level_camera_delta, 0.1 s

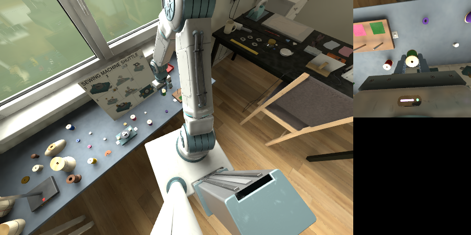R -89 651 500, 0 100 1, -74 0 -67, 30. Base. Camera 764, 0 91 43, 100 0 0

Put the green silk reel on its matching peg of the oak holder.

R545495526500500500489 B500500500
